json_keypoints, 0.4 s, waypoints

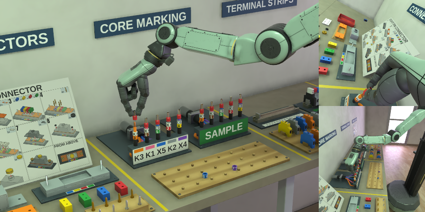R 760 318 177, -6 4 -100, 59 80 0, 0, tips 19 43 149, 22 65 150, 8 54 75, -14 52 67. Base. Camera -477 1261 804, 71 -60 -37, -65 -76 -3
{"arm": {"points": [767.3, 312.9, 296.3, 754.5, 309.7, 176.6, 766.4, 325.7, 176.5], "thumb": [19.1, 43.4, 148.8], "index": [22.1, 65.2, 150.5], "middle": [8.4, 53.8, 75.4], "ring": [-13.9, 52.0, 67.1]}, "base": [0.0, 0.0, 0.000]}

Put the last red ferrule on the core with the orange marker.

{"arm": {"points": [766.2, 308.7, 289.4, 755.1, 309.0, 169.4, 767.3, 325.5, 170.1], "thumb": [20.4, 54.3, 145.8], "index": [23.7, 54.5, 147.1], "middle": [8.4, 53.4, 76.0], "ring": [-13.8, 52.1, 67.0]}, "base": [0.1, 0.0, -0.001]}
